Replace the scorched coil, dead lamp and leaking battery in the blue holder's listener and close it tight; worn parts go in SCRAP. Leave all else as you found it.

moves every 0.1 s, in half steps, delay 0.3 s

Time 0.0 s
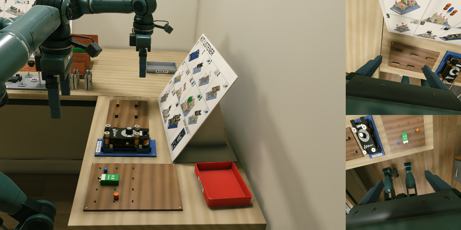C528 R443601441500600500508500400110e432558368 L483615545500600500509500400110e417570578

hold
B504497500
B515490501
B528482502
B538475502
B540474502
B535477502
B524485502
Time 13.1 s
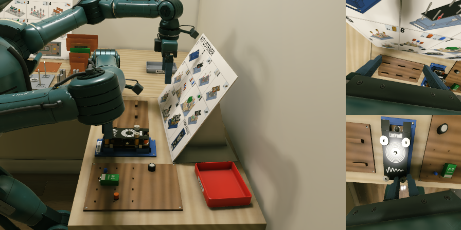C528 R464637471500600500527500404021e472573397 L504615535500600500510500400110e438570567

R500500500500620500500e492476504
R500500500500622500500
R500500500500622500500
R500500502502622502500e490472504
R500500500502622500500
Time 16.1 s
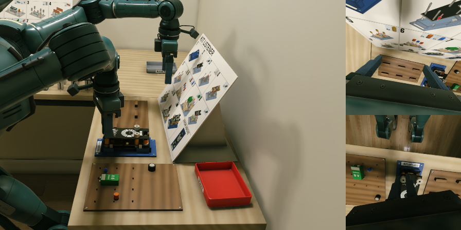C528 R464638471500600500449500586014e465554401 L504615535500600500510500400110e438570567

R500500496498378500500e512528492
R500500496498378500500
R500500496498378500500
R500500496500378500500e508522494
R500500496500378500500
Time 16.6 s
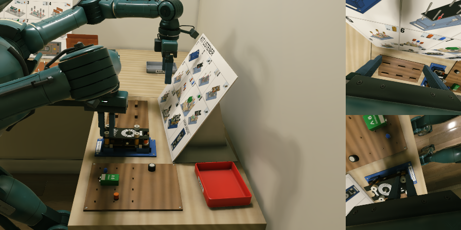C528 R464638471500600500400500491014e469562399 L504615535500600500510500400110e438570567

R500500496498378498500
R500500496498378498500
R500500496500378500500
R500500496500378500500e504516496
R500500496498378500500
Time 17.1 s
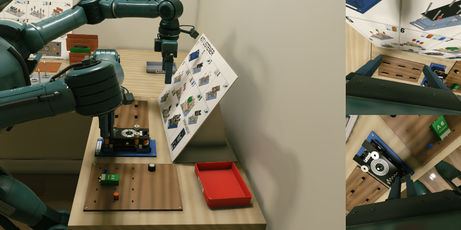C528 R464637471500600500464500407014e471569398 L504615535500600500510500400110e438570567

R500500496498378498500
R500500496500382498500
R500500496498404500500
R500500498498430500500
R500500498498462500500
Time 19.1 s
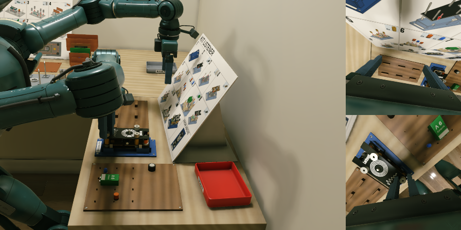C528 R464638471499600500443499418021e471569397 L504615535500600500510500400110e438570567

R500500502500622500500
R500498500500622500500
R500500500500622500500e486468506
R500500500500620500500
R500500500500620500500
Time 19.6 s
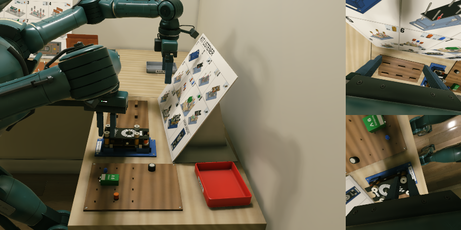C528 R464637471500600500401500516021e469562399 L504615535500600500510500400110e438570567

R500500500500622500500
R500500500500622500500e478462513
R500500500500622500500
R500500500500620500500
R500500500500620500500
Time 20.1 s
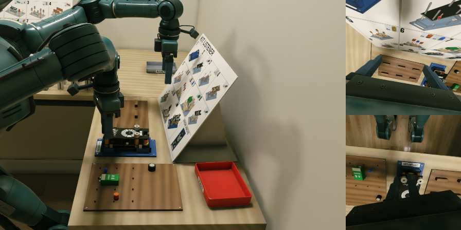C528 R464637471500600500471500596021e465554401 L504615535500600500510500400110e438570567

R500500500500622500500
R500498500500618500500
R500498500500596500500
R500500500500560500490
R500500500500488500500
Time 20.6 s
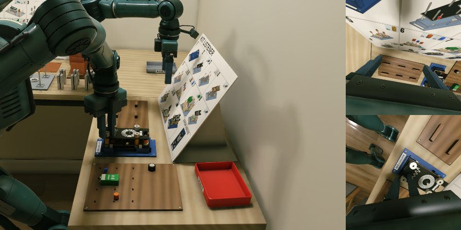C528 R464638471500600500573500568021e458544407 L504615535500600500510500400110e438570567

R500500500500418500500
R500500500500384500500
R500500500500380500500
R500500500500380500500e527534479
R498500498500378500500
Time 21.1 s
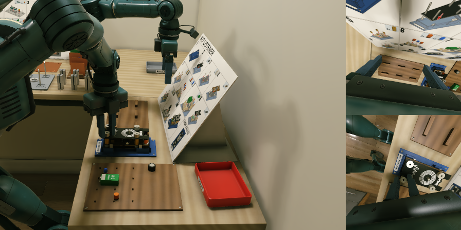C528 R464637471500600500571500570021e456543408 L504615535500600500510500400110e438570567

R498500498500378500500
R498500498500380500495
R498500498500378500504
R498500496498378500500e516530490
R498500496498378500500
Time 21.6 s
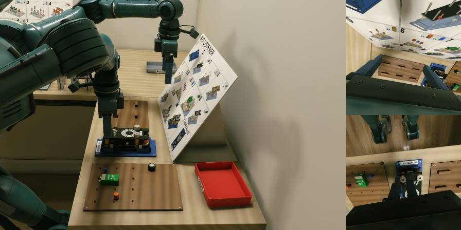C528 R464637471500600501468499595015e464552402 L504615535500600500510500400110e438570567

R498500496498378500500
R498500496498378500500
R500500496498380500500e510524494
R500500494498380500500
R500500494498378500500
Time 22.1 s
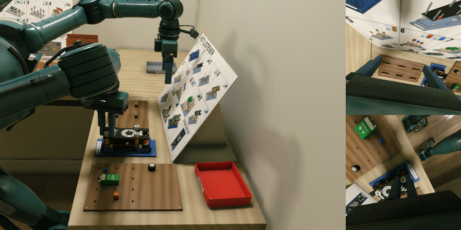C528 R464637471500600501401500513015e468561399 L504615535500600500510500400110e438570567

R500500494498378500500
R500500496498378500500e506520496
R502500496500378500500
R502500496500378498500
R502500496500380498500e504516498
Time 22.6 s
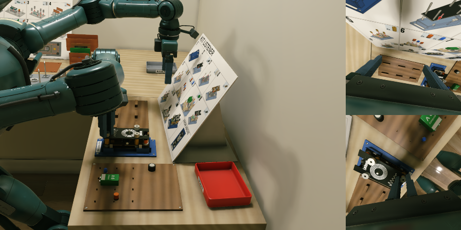C528 R464637471500600500445500417015e471569398 L504615535500600500510500400110e438570567

R502500496498380498500
R502500496498378498500
R502500498500382498500
R502500498500404500500e502510498
R502500498498438500510
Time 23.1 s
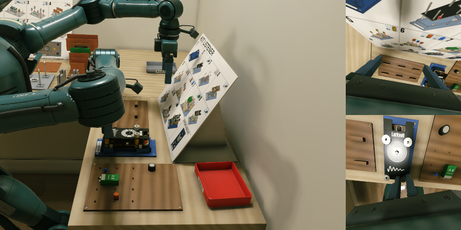C528 R464637471500600500550500414015e472574397 L504615535500600500510500400110e438570567

R502500498498510500506
R500500498500580500500
R500500500500616500500
R500500500500622500500e494476504
R500500500500622500500
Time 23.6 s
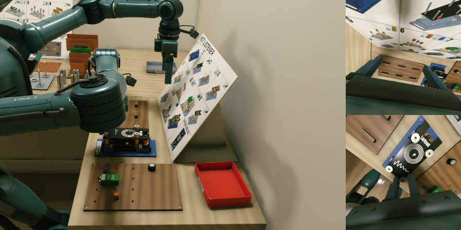C528 R464637471500600500581500442021e473576397 L504615535500600500510500400110e438570567

R498500500500622500500
R498500500500622500500
R500500500500622500500
R500500502500622502500e492474506
R500500502500622500500
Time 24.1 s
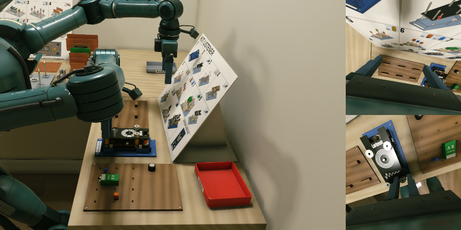C528 R464637471500600500484500401021e472571397 L504615535500600500510500400110e438570567

R500500500500620500500
R500500498500620500500
R500500500502622500500
R500500500500622500500e488470506
R500498500500622500500
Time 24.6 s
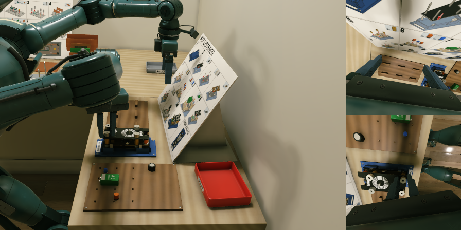C528 R464637471500600499408500461021e470565398 L504615535500600500510500400110e438570567

R500498502500622500500
R500500500500620500500
R500500500500620500500e482466512
R500500500500622500500
R500500500500622500500
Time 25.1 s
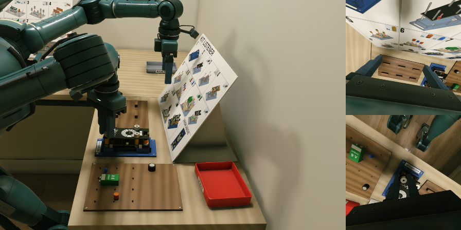C528 R464637471500600500433500574021e467558400 L504615535500600500510500400110e438570567

R500500500500622500500
R500500500500622500500e471460521
R500500500500620500500
R500500500500616500500
R500500500502596500500
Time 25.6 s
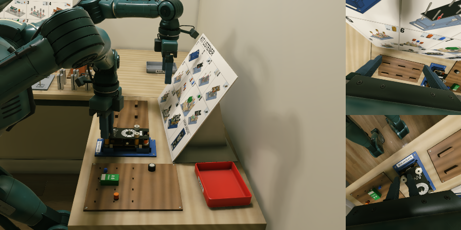C528 R464637471500600500537500593021e461549404 L504615535500600500510500400110e438570567

R500500500502570500500
R500500500500538502500
hold
hold
hold
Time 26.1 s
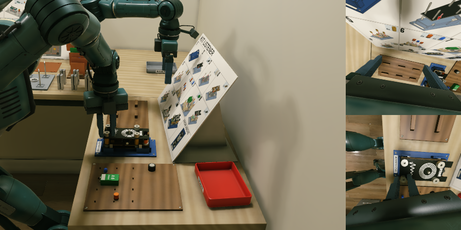C528 R464637471501600500594499533021e454540409 L504615535500600500510500400110e438570567

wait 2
R500500500500450500490
R500498500500402498500
R500500500500380500500
R498500500500378500500
R498500500500378500500
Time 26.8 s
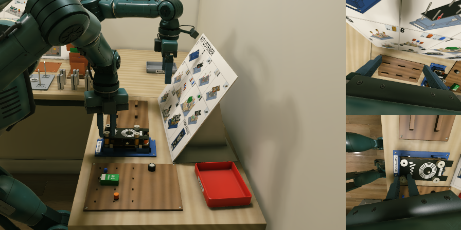C528 R464637471500600500594500534021e455541409 L504615535500600500510500400110e438570567

R498500498500380500495
R498500498500380500500
R498500498500378500500e518530484
R498500498500378500500
R498500496500378500500
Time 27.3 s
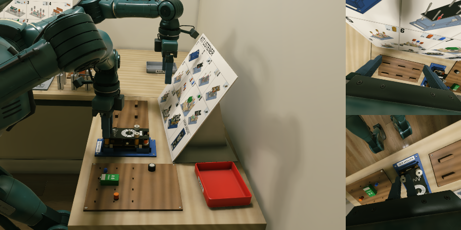C528 R464637471500600500502500600014e463551402 L504615535500600500510500400110e438570567

R498500496500378500500
R498500496498378500500
R498500494498378500500e510524494
R498500494498378500500
R500500494498378500500
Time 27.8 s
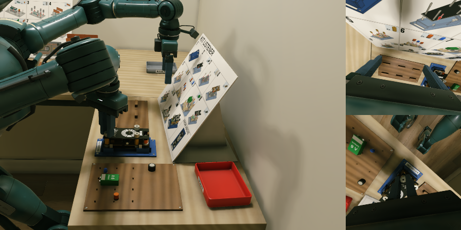C528 R464637472500600501416499555014e468560399 L504615535500600500510500400110e438570567

R500500494498378500500
R500500494498380498500
R502498494498380498500e504516496
R502498494498378500500
R502498496498380500500
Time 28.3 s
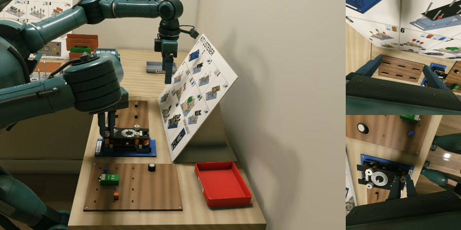C528 R464637472499600500421500439014e471568398 L504615535500600500510500400110e438570567

R502500496500380498500e504514498
R502500496500378498500
R502498496498378498500
R502498498498382498500
R502498498500404500500
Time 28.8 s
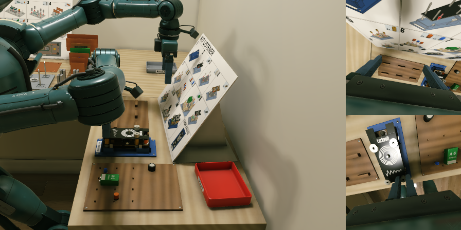C528 R464637471500600500519500402014e472573397 L504615535500600500510500400110e438570567

R502498498500438500510
R502498498500512500507
R500500500500582500500e496482502
R500502500498614500500
R498500500498620500500
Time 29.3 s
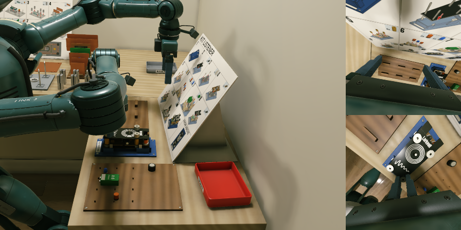C528 R464637471500600500589500455019e473577397 L504615535500600500510500400110e438570567

R500500500500622500500
R500500500502622500500e494478500
R500500500500622500500
R500498502500622500500
R498500502500622502500
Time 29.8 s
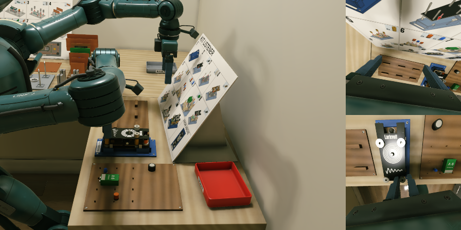C528 R464637471500600499517499401021e472573397 L504615535500600500510500400110e438570567

R500500500502620500500e492476502
R500500500500622500500
R500500500500622500500
R500500500500622500500
R500500500500622500500e488468506
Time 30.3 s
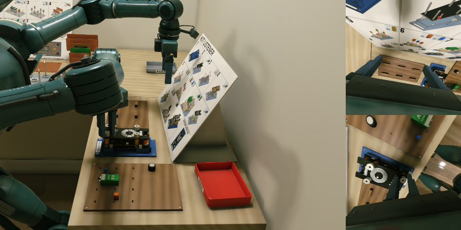C528 R464637471499600500426499433021e471567398 L504615535500600500510500400110e438571567

R500500500500622500500
R500500500500620500500
R500500500500620500500
R500500500500622500500e482466512
R500500500500622500500
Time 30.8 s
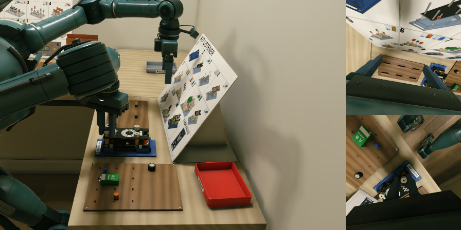C528 R464637471500600500412500548021e468560399 L504615535500600500509500400110e438570567

R500498500500622500500
R500500500500622500500
R500500500502622500500
R500500500502620500500e469460521
R500500500500618502500
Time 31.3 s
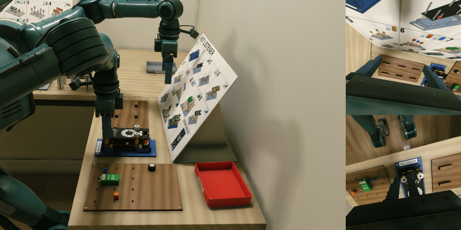C528 R464637471500600500504500600021e463551402 L504615535500600500510500400110e438570567

R500500500500598502500
R500500500500562500490
R498500500500488500500
R498498500500418500500
R500498500500384500500
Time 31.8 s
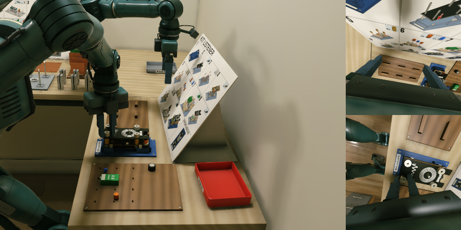C528 R464637471500600500589500546021e456542408 L504615535500600500510500400110e438570567

R498498500500376500500
R498498498500376500495
R498498498500378500500
R498498498500378500500
R498498498500378500500
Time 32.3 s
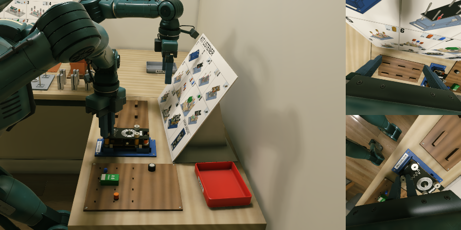C528 R464637471500600500545500590014e461548404 L504615535500600500510500400110e438570567

R498498498500378500500e516530488
R498498496500378500500
R498498496498376500500
R498498496498376500500
R498498496498378500500e510524492
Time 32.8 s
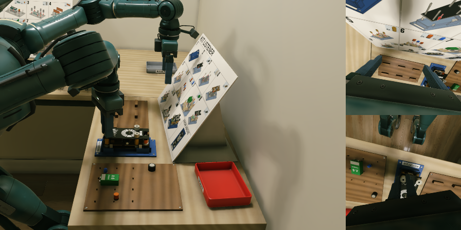C528 R464637471500600501449499586014e466557400 L504615535500600500510500400110e438570567

R500498496500380500500
R500498496500378500500
R500498494498378500500
R500498494498378500500e506520496
R500498496498378500500
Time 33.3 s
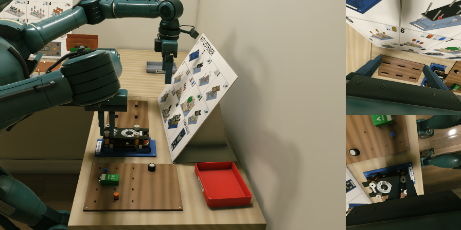C528 R464637471500600500400500491014e470565398 L504615535500600500510500400110e438570567

R502498496498378498500
R502498496500378498500
R502498496500378500500e504514496
R502498496500378500500
R502498496500378498500
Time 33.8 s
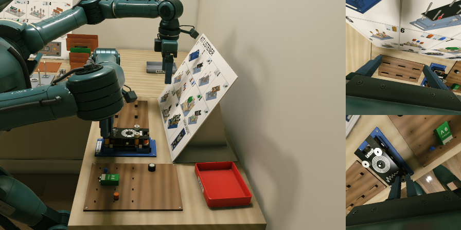C528 R464637471500600500475500403014e472572397 L504615535500600500510500400110e438571567

R502498498500384498500
R502498498500404498500
R502498498498430500500
R500498498498460500500
hold
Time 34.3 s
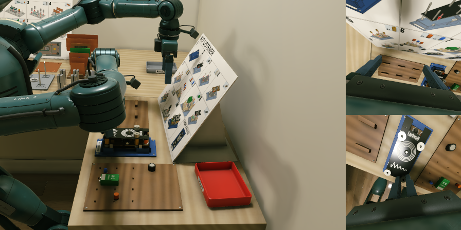C528 R464637471500600500575500434014e473576397 L504615535500600500510500400110e438570567

hold
hold
R504480496500522500500
R510462488500546500500e492468488
R529466469500576500500
